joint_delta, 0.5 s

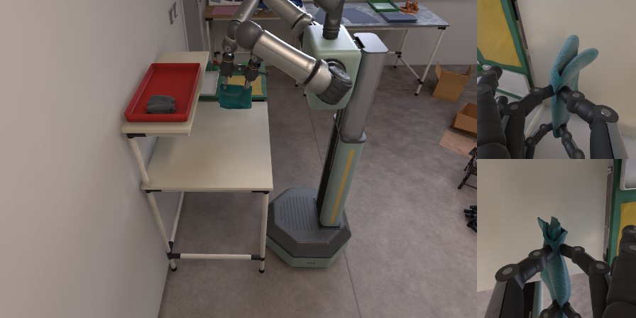R joints 129 32 -129 118 -68 10 -101, 505 -222 242, 15 -15 -98, -2 -99 15, 3, tips 0 -11 143, 23 89 140, 0 10 146, -23 87 142. L joints 118 -10 -106 109 -50 -5 118, 395 -220 239, 25 -37 -89, 10 93 -36, 1, tips 0 11 143, 23 -78 145, 0 -8 146, -23 -77 145. Torso joints 768. Base. Camera 367 1243 1039, 4 -74 -67, -100 -3 -2

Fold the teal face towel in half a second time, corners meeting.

R350437499457511379544497t500521489i500501500m500466478r500503498 L389506383513605363430499t500481490i500499500m500534478r500499500 B500500500
